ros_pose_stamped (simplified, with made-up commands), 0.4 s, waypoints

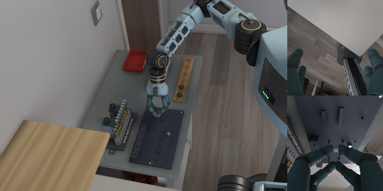R 390 -326 86, 22 38 -90, -86 51 1, 3, tips 18 -9 130, 19 11 131, -19 5 130, -19 -4 130. L 443 260 285, 0 0 -100, 0 -100 0, 112, tips 19 66 131, 19 -66 131, -19 -66 131, -19 66 131. Base. Camera 628 460 1072, -16 -66 -73, -93 35 -11
right_pose: {position: {x: 0.3900, y: -0.3259, z: 0.0856}, orientation: {x: -0.481, y: 0.847, z: 0.113, w: 0.194}}
right_gripper: {position: 0.0034}
right_thumb: {thumb_x: 0.0183, thumb_y: -0.0086, thumb_z: 0.1298}
right_index: {index_x: 0.0186, index_y: 0.0110, index_z: 0.1306}
right_middle: {middle_x: -0.0186, middle_y: 0.0054, middle_z: 0.1300}
right_ring: {ring_x: -0.0186, ring_y: -0.0040, ring_z: 0.1303}
left_pose: {position: {x: 0.4433, y: 0.2595, z: 0.2849}, orientation: {x: -1.000, y: 0.000, z: 0.001, w: 0.000}}
left_gripper: {position: 0.1117}
left_thumb: {thumb_x: 0.0186, thumb_y: 0.0661, thumb_z: 0.1310}
left_index: {index_x: 0.0186, index_y: -0.0661, index_z: 0.1310}
left_middle: {middle_x: -0.0186, middle_y: -0.0661, middle_z: 0.1310}
left_ring: {ring_x: -0.0186, ring_y: 0.0661, ring_z: 0.1310}
base: {forward: 0.0000, left: 0.0000, turn_left: 0.000}

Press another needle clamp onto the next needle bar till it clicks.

right_pose: {position: {x: 0.5183, y: -0.3138, z: 0.1349}, orientation: {x: -0.459, y: 0.859, z: 0.108, w: 0.201}}
right_gripper: {position: 0.0000}
right_thumb: {thumb_x: 0.0184, thumb_y: 0.0150, thumb_z: 0.1148}
right_index: {index_x: 0.0186, index_y: -0.0261, index_z: 0.1037}
right_middle: {middle_x: -0.0186, middle_y: -0.0283, middle_z: 0.1033}
right_ring: {ring_x: -0.0186, ring_y: 0.0305, ring_z: 0.1024}
left_pose: {position: {x: 0.4427, y: 0.2598, z: 0.2851}, orientation: {x: -1.000, y: -0.001, z: 0.000, w: 0.000}}
base: {forward: -0.0001, left: 0.0001, turn_left: 0.000}
